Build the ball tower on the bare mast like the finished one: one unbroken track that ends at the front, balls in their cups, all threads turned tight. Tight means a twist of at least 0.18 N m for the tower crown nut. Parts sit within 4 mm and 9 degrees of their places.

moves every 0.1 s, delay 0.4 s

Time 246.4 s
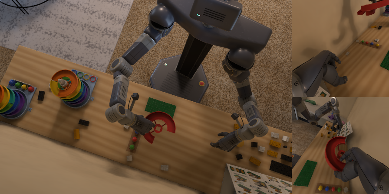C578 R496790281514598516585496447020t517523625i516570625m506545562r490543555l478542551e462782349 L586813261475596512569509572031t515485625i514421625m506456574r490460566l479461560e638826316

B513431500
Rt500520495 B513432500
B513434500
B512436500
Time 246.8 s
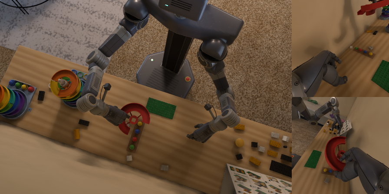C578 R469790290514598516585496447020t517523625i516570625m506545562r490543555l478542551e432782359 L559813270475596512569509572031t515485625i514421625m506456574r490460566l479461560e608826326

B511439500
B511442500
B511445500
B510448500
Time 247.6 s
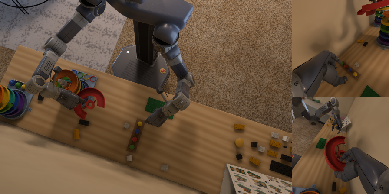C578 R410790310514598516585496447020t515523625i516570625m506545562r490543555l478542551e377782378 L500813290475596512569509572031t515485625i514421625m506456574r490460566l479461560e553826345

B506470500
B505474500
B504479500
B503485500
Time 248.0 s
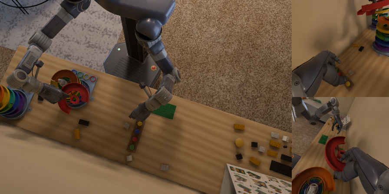C578 R391790317514598516585496447020t515523625i516570625m506545562r490543555l478542551e358782384 L481813297475596512569509572031t515485625i514421625m506456574r490460566l479461560e534826351

B502490500
B501495500
R502499501
hold
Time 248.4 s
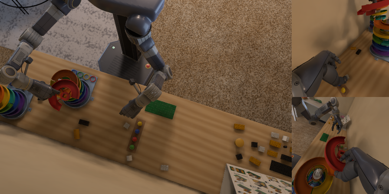C578 R379790321514598516585496447020t515523625i516570625m506545562r490543555l478542551e346782388 L469813301475596512569509572031t515485625i514421625m506456574r490460566l479461560e522826355

hold
hold
hold
hold
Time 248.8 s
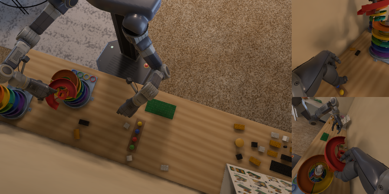C578 R377790322514598516585496447020t515523625i516570625m506545562r490543555l478542551e344782389 L467813302475596512569509572031t515485625i514421625m506456574r490460566l479461560e520826356

hold
hold
hold
hold
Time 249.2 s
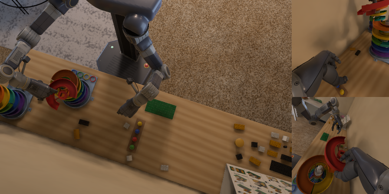C578 R377790322514598516585496447020t515523625i516570625m506545562r490543555l478542551e344782389 L467813301475596512569509572031t515485625i514421625m506456574r490460566l479461560e520826356

R492500520501500500500
R485501538e476511527
R483501543501501500500e469503535
R485501539502500500500e474499533
R490501529502500499500e481496526
R494501519e486494520
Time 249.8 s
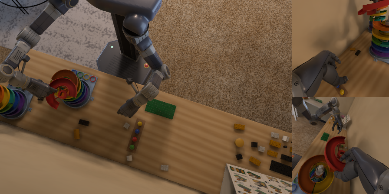C578 R376790325514598517585497447020t515523625i516570625m506545562r490543555l478542551e342784391 L467813301475596512569509572031t515485625i514421625m506456574r490460566l479461560e520826356

R496500513501500500500t503520495i502481495e491494513
R497501509e494495509
R498503506
R499506503
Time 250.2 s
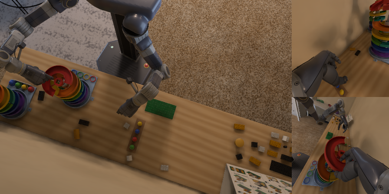C578 R370791341514597518584498446020t515523625i516570625m506545562r490543555l478542551e331785406 L467813302475596512569509572031t515485625i514421625m506456574r490460566l479461560e519826356

R500509501
R500510501
R500510501t500520495
R500509501
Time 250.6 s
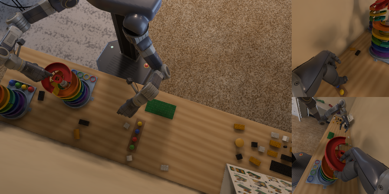C578 R368792345514597519584498446020t517523625i515570625m506545562r490543555l478542551e327783411 L467813301475596512569509572031t515485625i514421625m506456574r490460566l479461560e520826356

R500509501
R500509502
R500509502
R500508501
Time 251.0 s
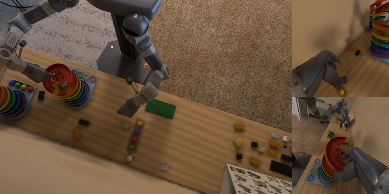C578 R368796345514597519584498446020t517523625i515570625m506545562r490543555l478542551e328786412 L467813301475596512569509572031t515485625i514421625m506456574r490460566l479461560e520826356

R500505501
hold
hold
hold
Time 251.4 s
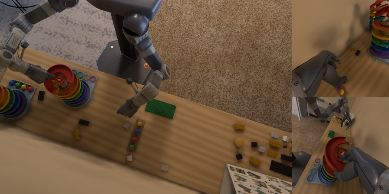C578 R368800345514597519584498446020t516523625i515571625m506545562r490543555l478542551e328789412 L467813301475596512569509572031t515485625i514421625m506456574r490460566l479461560e520826356

hold
R501499501
hold
R501499501
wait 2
R501506501
R501512501500499499500
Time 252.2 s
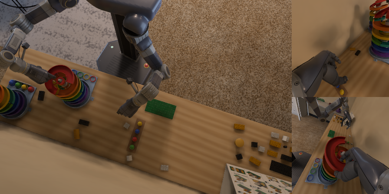C578 R368802345514597519584498446020t516523625i515570625m506545562r490543555l478542551e328790413 L467813301475596512569509572031t515485625i514421625m506456574r490460566l479461560e520826356

R500512501
R501509501
R501505501
hold
hold
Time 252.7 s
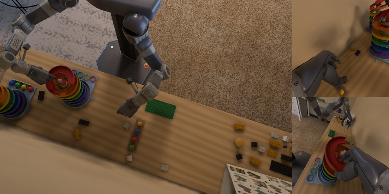C578 R368805345515597519585498447020t516523625i515570625m506545562r490543555l478542551e328792413 L467813302475596512569509572031t515485625i514421625m506456574r490460566l479461560e520826356

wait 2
Rt501510498i501490498
R500500501t501500500i500499500
Rt500499500i500502500
Rt500498500i500503500
Rt500497500i500504500
Rt500495500i500505500m500499503r500499502l500499501
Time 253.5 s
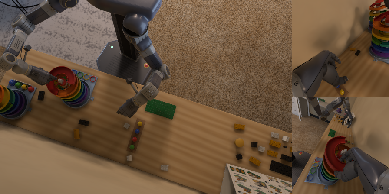C578 R368807345515597519585498447020t515523625i515570625m506545562r490543555l478542551e329793414 L467813302475596512569509572031t515485625i514421625m506456574r490460566l479461560e520826356

R500499502t499496500i500503500m500499507r500496503l501498505
R500498502t499498500m500498507r500498506l500499503
R499490502m500499507r500499504l501498505e497490499
R497480503t500501500m500500505r500500503l501499504
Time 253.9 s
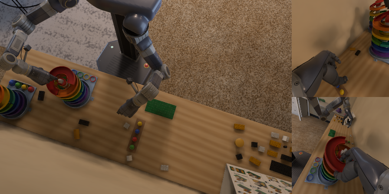C578 R368807344515597519585498447025t516519625i515574625m506545562r490543556l478542551e329793414 L467813301475596512569509572031t515485625i514421625m506456574r490460566l479461560e520826356

R487473509m500501504r500501504
R476472515500501500500e491480509
R465485515502506499500r500500502l500500502e488482520
R459503512503512499500r500500502e490495524
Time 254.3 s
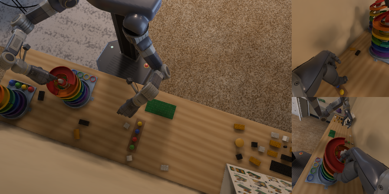C578 R368804345515597519585498447028t515516625i515577625m506543571r490540561l478540556e328792414 L467813301475596512569509572031t515485625i514421625m506456574r490460566l479461560e520826356

R464521508503515498500e494510524
R474534504504517498500r500499501e498519522
R482541503504517498500e501524521
R487543502503517498500e503526520
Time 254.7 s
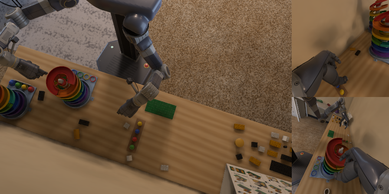C578 R356796350517597520581498441028t515517625i515577625m506544574r490541565l479539559e324784418 L467813302475596512569509572031t515485625i514421625m506456574r490460566l479461560e519826356

R489544502503517498500e505527520
R490545502503517497500e510531518
R491546502502517497500e513533516
R491546502502517497500e513530517
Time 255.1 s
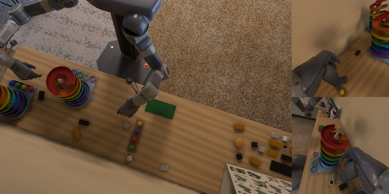C578 R345812352525595520563499423028t515517625i515577625m506544574r490540566l479539560e323791429 L467813301475596512569509572031t515485625i514421625m506456574r490460566l479461560e519826356

R491545503502517497500e513526516
R491545503502517497500e515525515
R491545503502517496500e517524514
R491544502501516496500e517522512
